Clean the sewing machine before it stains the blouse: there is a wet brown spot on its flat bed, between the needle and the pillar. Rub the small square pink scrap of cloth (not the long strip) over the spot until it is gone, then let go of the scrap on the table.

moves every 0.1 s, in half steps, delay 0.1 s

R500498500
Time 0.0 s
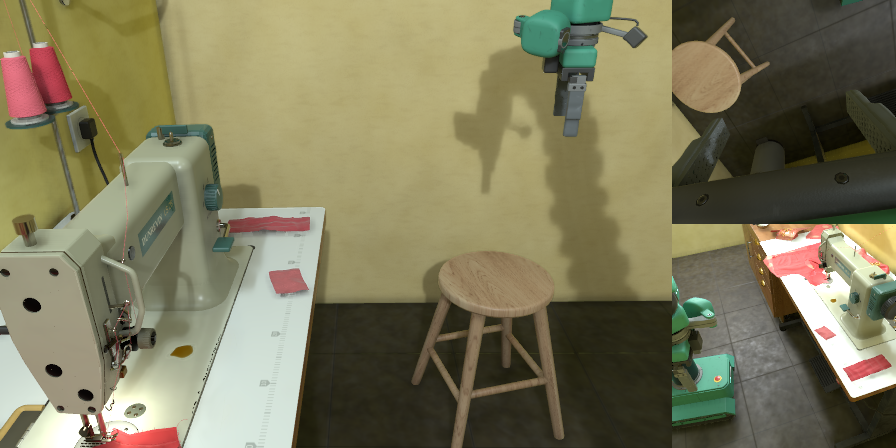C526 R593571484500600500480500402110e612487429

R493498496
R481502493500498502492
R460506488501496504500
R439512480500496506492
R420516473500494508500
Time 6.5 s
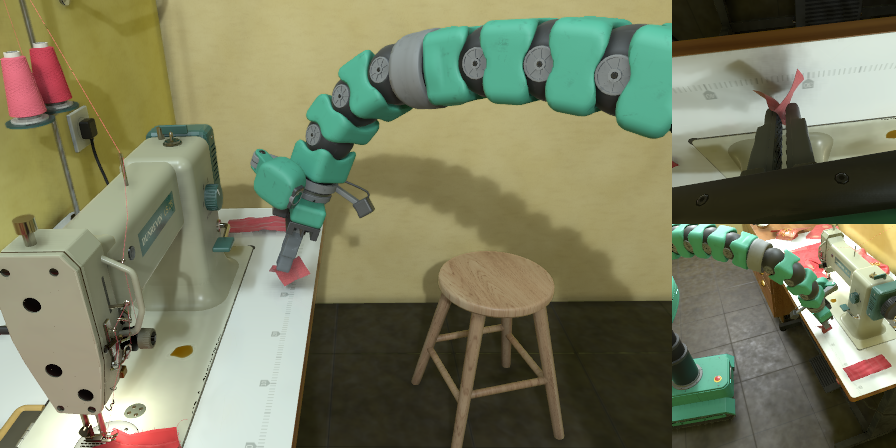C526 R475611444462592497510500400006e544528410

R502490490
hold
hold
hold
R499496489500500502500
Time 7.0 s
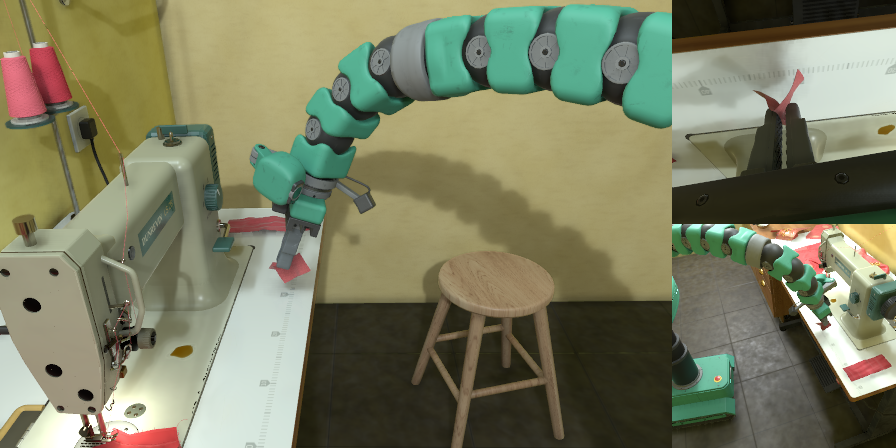C526 R475610443462593496510500400006e544527410

R493494478501502504500
R485492461499504510500
R479492445498506514500
R469496428499508518500
R452494420500508523500
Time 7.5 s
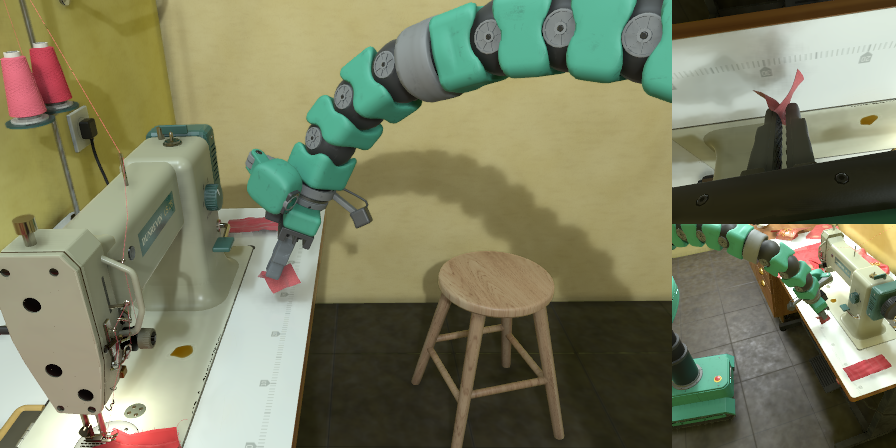C526 R470610431453588498505500400006e545522403

R433498425500508525500
R421508437498510524500
R412514455498510524500
R411518469500510523500
R422526480
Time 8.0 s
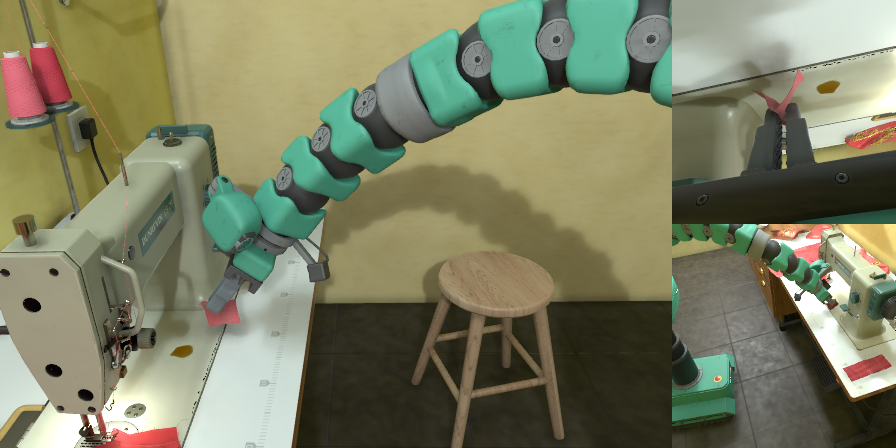C526 R448613415435576502497500400006e536530391

R441528487
R464526495
R482518499
R494510500
hold
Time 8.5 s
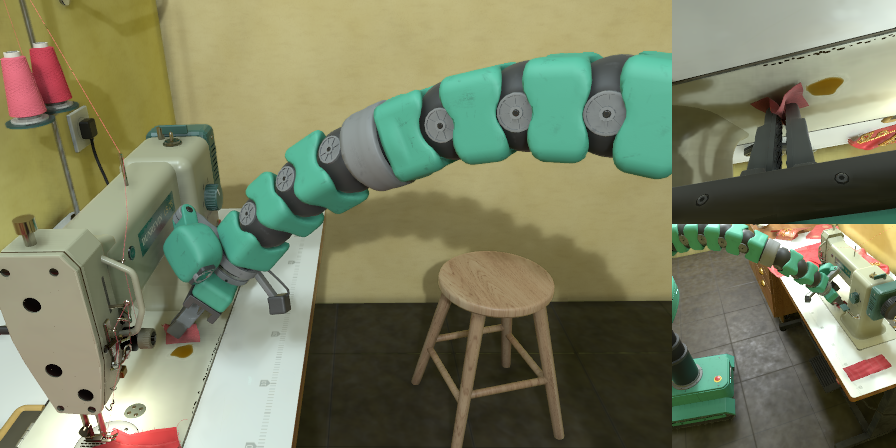C526 R439619414434575503496500400004e529539387

R500500500500500502495
hold
hold
hold
hold
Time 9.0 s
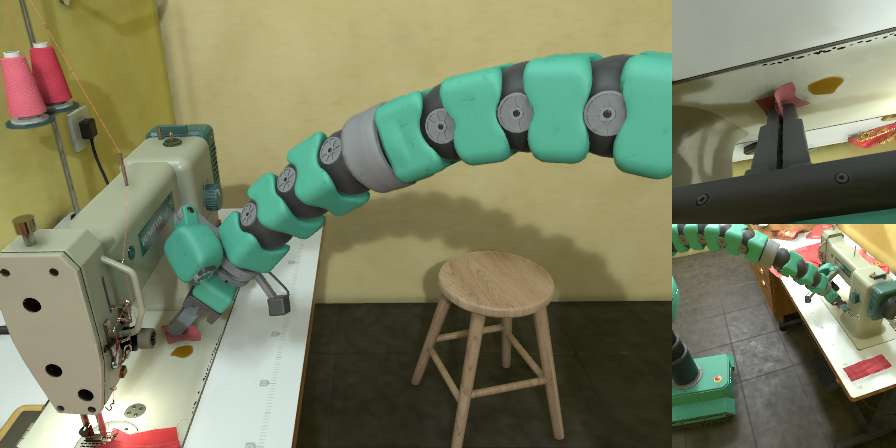C526 R439619414433574503496500400002e529540387

hold
R498500485
R496500468
R495500453
R499500448
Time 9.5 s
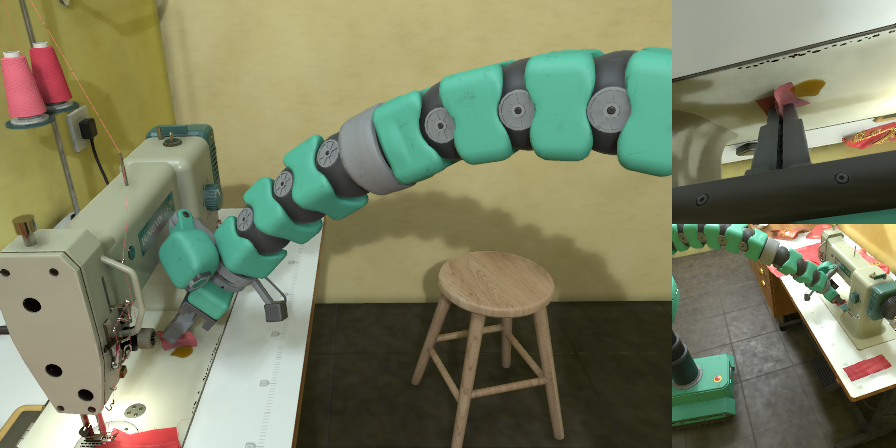C526 R438619408433574503496500400002e529538384

R502500445
R507500450
R508500475
R511500507
R509500537
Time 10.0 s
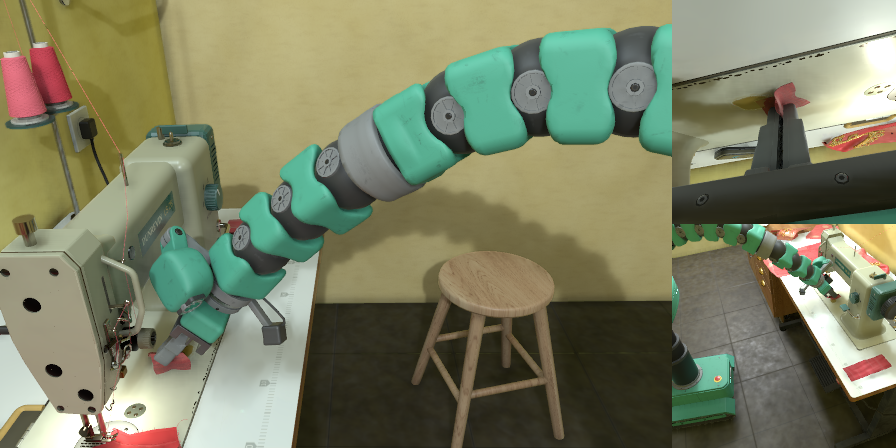C526 R439619400433574503496500400002e529535379

R506500555
R502500550
R499500529
R498500493
R499500465
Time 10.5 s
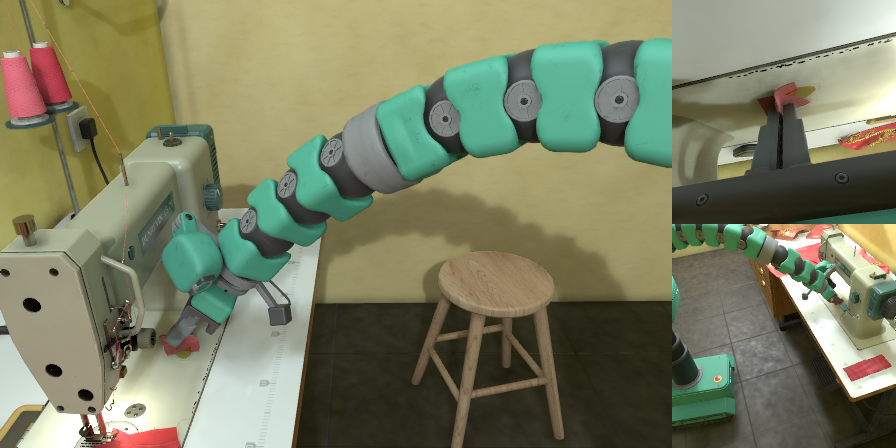C526 R439619407433574503496500400002e530537384

R501500449
R504500452
R508500475
R509500506
R509500537
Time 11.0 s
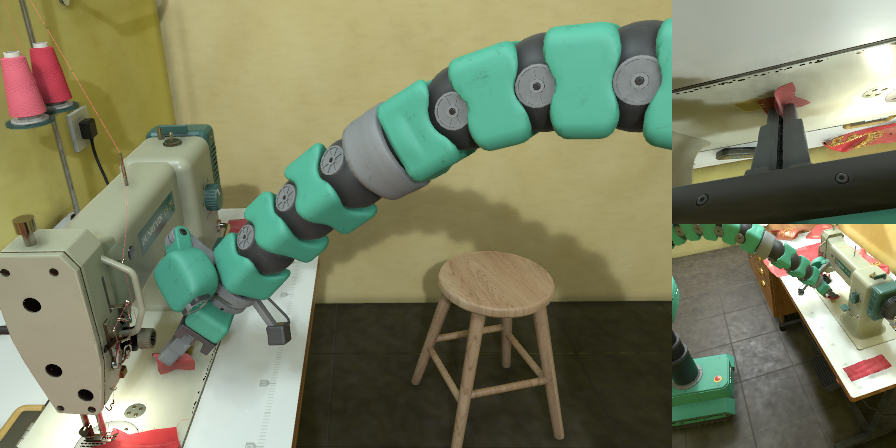C526 R440619399433574503496500400002e530534379

R506500555
R502500550
R499500529
R498500493
R497500464
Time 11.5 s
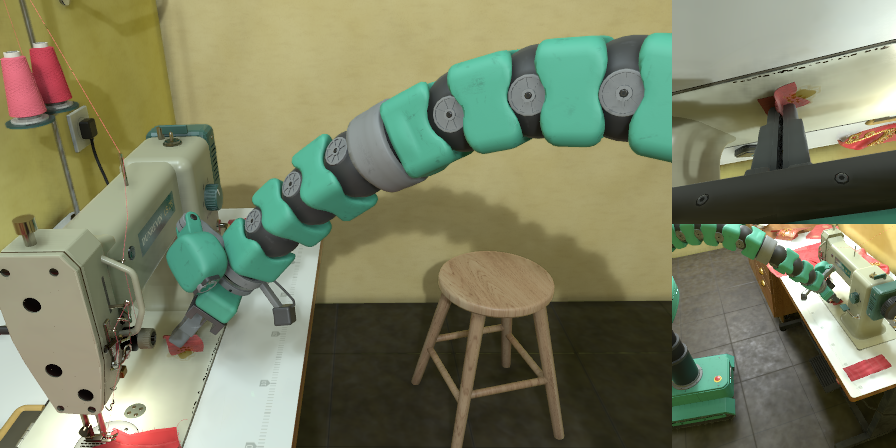C526 R441619407433574503496500400002e530536384

R501500447
R506500452
R508500477
R509500506
R509500537
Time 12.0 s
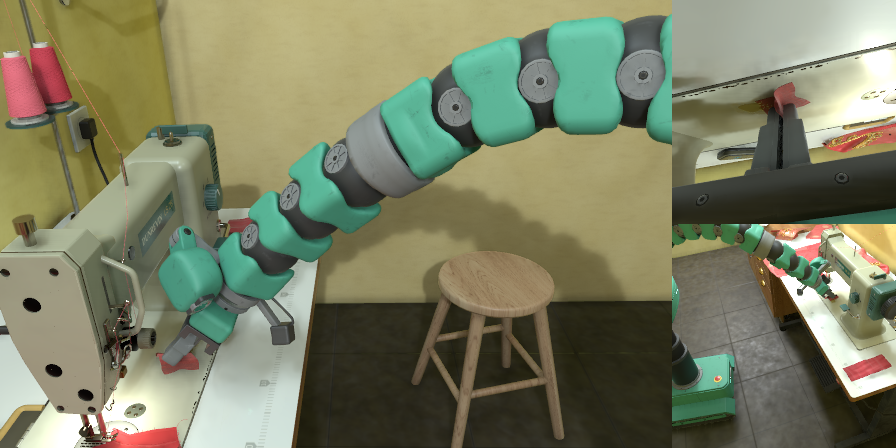C526 R442619400433574503496500400002e531533380

R507500553
R502500548
R499500529
R498500493
R499500465
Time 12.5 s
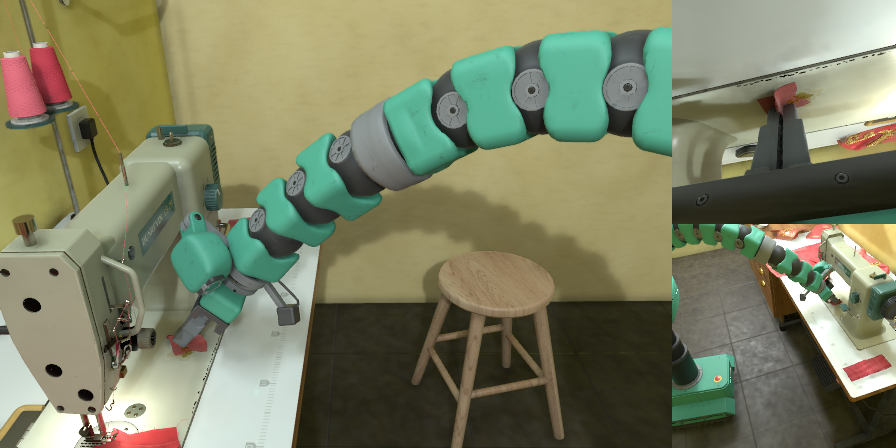C526 R442619407433574503496500400002e531536384

R501500449
R504500452
R508500475
R511500507
R509500537
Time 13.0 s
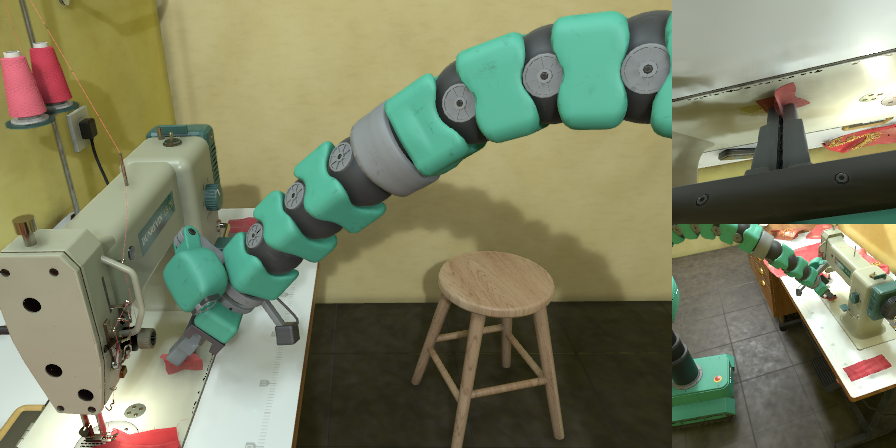C526 R443619399433574503496500400002e532533380

R507500553
R504500549
R499500529
R495500495
R497500464
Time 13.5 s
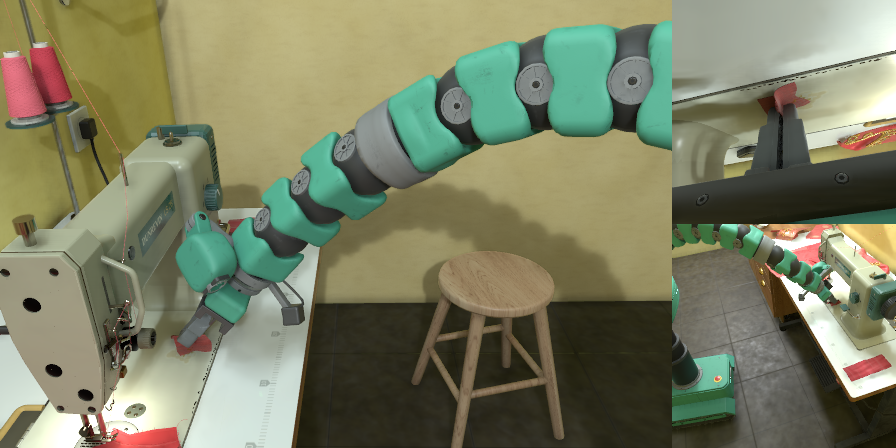C526 R443619407433574503496500400002e532535385

R501500447
R504500452
R508500477
R511500507
R509500537
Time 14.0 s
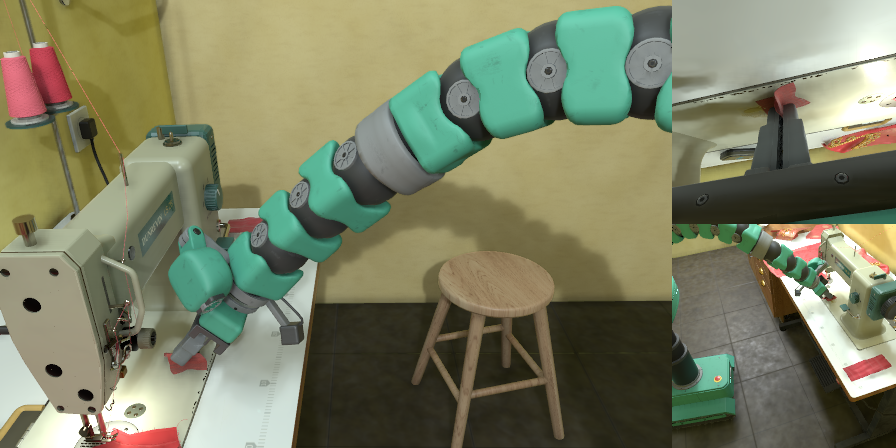C526 R444619399433574503496500400002e532532380

R507500553
R503500546
R499500527
R497500497
R498500468
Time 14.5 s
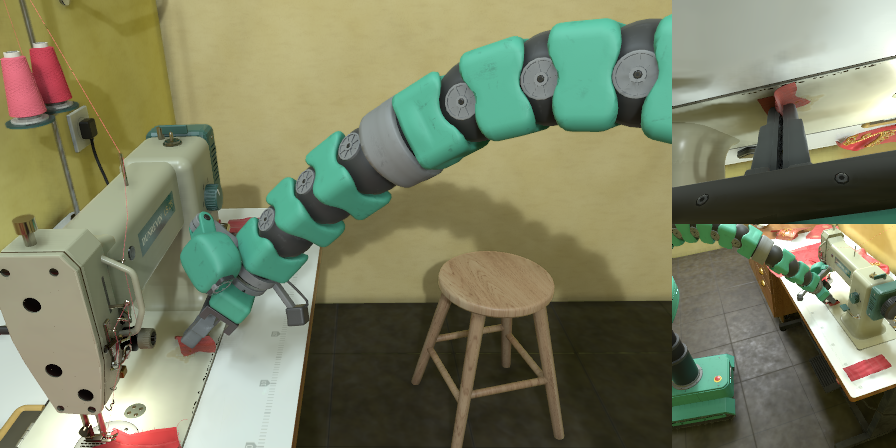C526 R445619407433574502496500400002e534534385

R499500448
R504500452
R508500475
R511500507
R509500537
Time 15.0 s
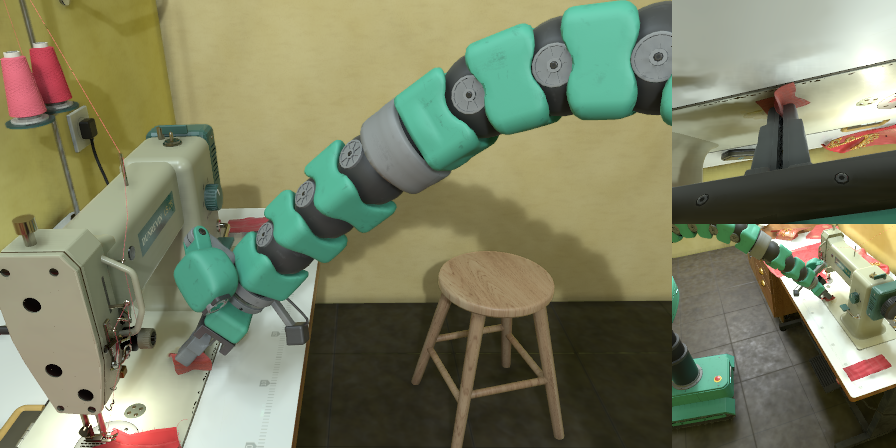C526 R446619399433574503496500400002e534532381

R505500559
R501500560
R500500549
R499500545
R500500541e497510526
